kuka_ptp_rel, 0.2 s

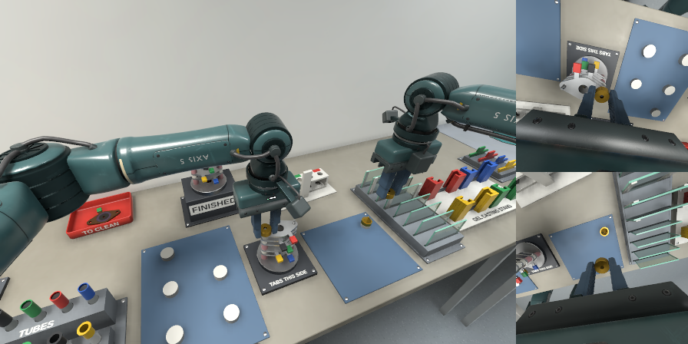R joints 100 50 -100 89 -83 88 -159, 510 -285 158, 0 0 -100, 29 -96 0, 25. L joints 84 12 -85 90 -96 94 96, 439 -17 117, 0 0 -100, -32 95 0, 25. Torso joints 367. Base. Head 0 37. Camera 116 0 505, 80 0 -60, -1 -100 0

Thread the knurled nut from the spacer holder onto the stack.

R: GRIP(21.0)
L: PTP_REL {A1 0.57, A2 -0.10, A3 -0.70, A4 -0.26, A5 0.53, A6 -0.62, A7 -25.73}
L: GRIP(21.0)
